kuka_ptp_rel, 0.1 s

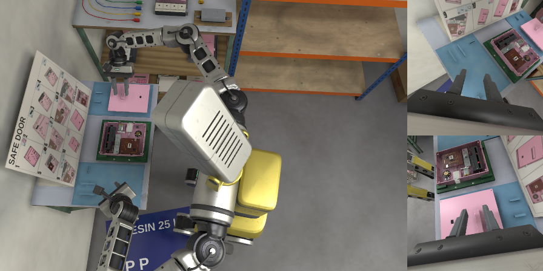R joints 90 54 -106 62 -44 79 -101, 500 -309 62, -10 61 -79, 99 16 0, 34. L joints 108 49 -121 136 -133 48 70, 406 90 100, 52 -38 -77, -59 -81 0, 40. Torso joints 354. Base. Camera 79 231 1204, 4 -35 -94, -98 -20 3

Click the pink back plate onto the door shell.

R: PTP_REL {A1 -0.97, A2 -0.37, A3 0.12, A4 -0.76, A5 0.06, A6 -0.39, A7 -0.77}
R: GRIP(26.5)
